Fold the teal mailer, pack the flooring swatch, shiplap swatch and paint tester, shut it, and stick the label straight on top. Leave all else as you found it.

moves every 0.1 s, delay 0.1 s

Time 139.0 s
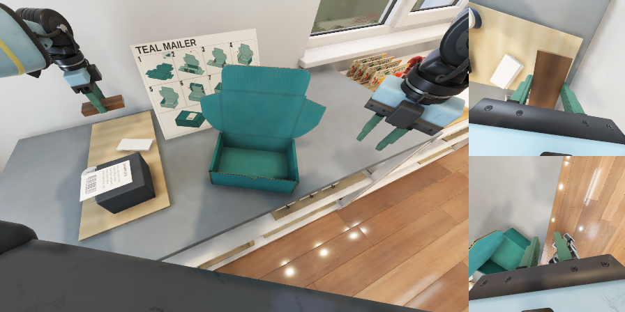C551 R579569313501600509574505433030e629515250 L394584367500600500457500590054e390528290 E509552

L500500501
hold
L501500499
L506499492
L513498482
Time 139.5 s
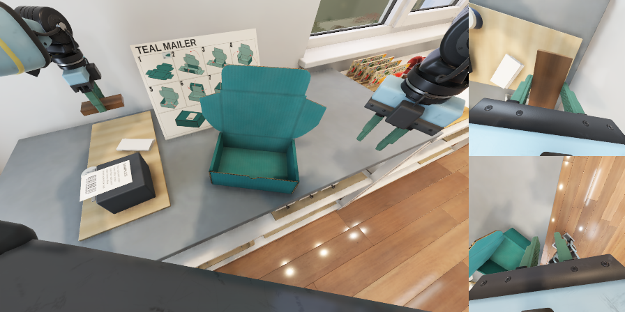C551 R579569313501600509574505433030e629515250 L394584367500600500457500590054e388527289 E509552

L522497471
L530496462499501499500
L538496462499503499500
L546497467499506500500e492495490
L554499471499509500500e501493499
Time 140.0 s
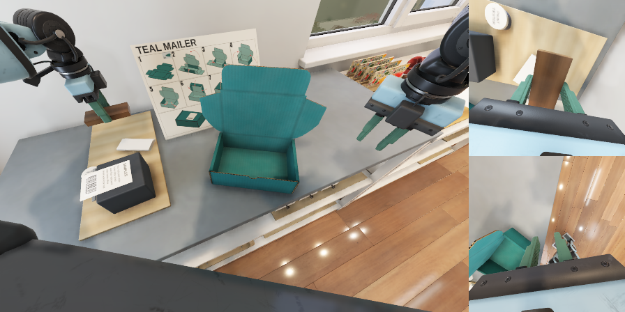C551 R579569313501600509574505433030e629516250 L410583350500600500460499592054e378525279 E509552

L558499474499511499500e507492505
L558499476500512499500
L558499476500512500500
L559499475499512500500
L558499476499512499500e524492518
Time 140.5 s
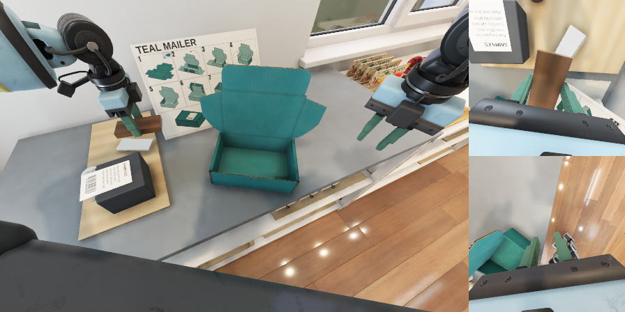C551 R579569313501600509574505433030e629515250 L441582335499600500480500598054e385521285 E509552

L559500479500511499500e530490520
L560500484500509500500e536490522
L561501489500508500500e543493524
L562502493500506499500e548495523
L562502495500505499500e550497520
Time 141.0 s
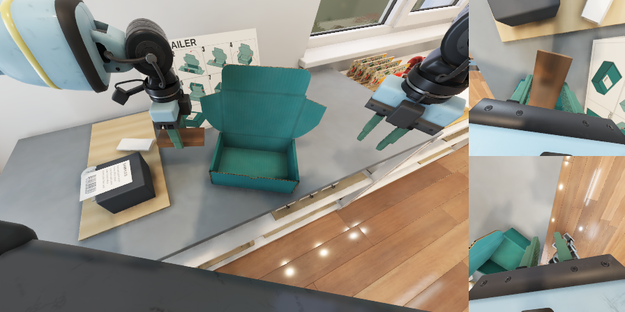C551 R579569313501600509574505433030e629516250 L474583326499600500498500600054e407517297 E509552

L562502496500505499500e553498517
L562502496500506500500
L562502495500506500500
L560504495500505499500
L557506496500505499500
